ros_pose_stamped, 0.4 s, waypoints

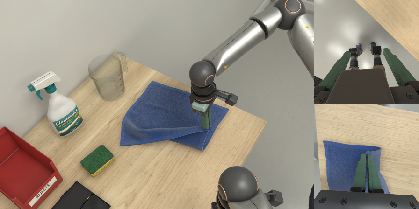R 368 -388 103, -8 1 -100, 65 76 -5, 4. L 408 -43 171, 0 0 -100, 0 -100 0, 80. Camera 542 201 963, -3 -63 -77, -98 16 -9
right_pose: {position: {x: 0.3682, y: -0.3876, z: 0.1034}, orientation: {x: -0.345, y: -0.938, z: 0.010, w: 0.039}}
right_gripper: {position: 0.0036}
left_pose: {position: {x: 0.4084, y: -0.0427, z: 0.1708}, orientation: {x: 1.000, y: 0.000, z: 0.000, w: 0.000}}
left_gripper: {position: 0.0800}

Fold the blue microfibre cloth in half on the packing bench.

right_pose: {position: {x: 0.3208, y: -0.4396, z: 0.0973}, orientation: {x: -0.347, y: -0.934, z: 0.018, w: 0.077}}
right_gripper: {position: 0.0057}
left_pose: {position: {x: 0.4086, y: -0.0426, z: 0.1706}, orientation: {x: 1.000, y: 0.000, z: 0.000, w: 0.000}}
